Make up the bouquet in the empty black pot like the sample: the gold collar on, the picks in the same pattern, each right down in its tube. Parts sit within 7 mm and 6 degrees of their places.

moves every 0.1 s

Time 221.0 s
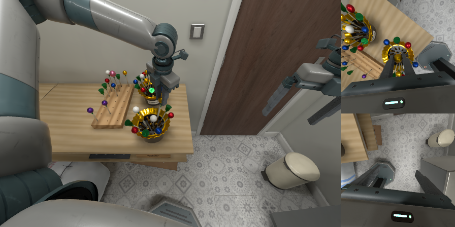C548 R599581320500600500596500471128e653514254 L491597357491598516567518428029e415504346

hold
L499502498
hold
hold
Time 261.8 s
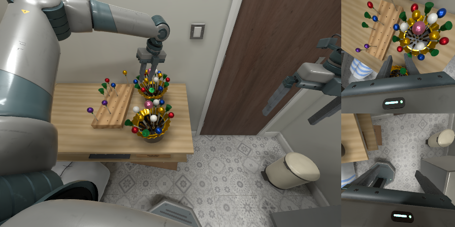C548 R599581320500600500596500471128e653514253 L464597404465593510581524554042e418515351

L455491554509511496500e470506493
L455496554509511496500e472509494
L454500554509512496500e473514495
L454505554509512496500e475518496
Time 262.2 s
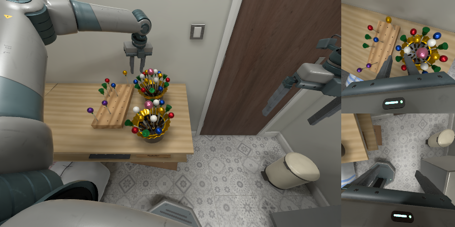C548 R599581320500600500596500471128e654514253 L449596423472593523588515545042e408518348

L455508553510512496500e477520497
L456511552509511495500e480523498
L456514551509510496500e485524500
L456518551508510496500
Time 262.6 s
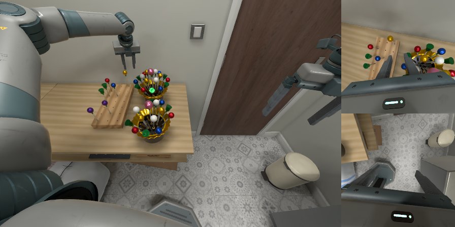C548 R599581320500600500596500471128e654514253 L434599441481592534594507534042e400524347

L457522549508509497500
L460525545507508497500
L464527540506506498500
L476520527504504498500
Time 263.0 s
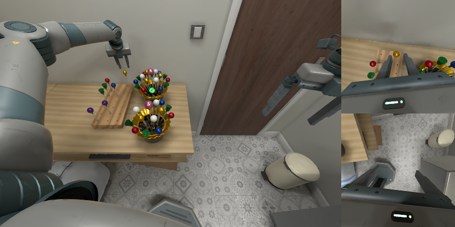C548 R600581320500600500596500471128e654514253 L421607457488590542597501525042e399534349

L488512514
hold
L501499499
hold
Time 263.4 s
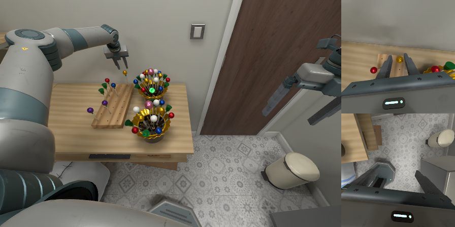C548 R599581320500600500596500471128e654514253 L417610461490589544597500523042e399538349

hold
hold
hold
L502499498
hold
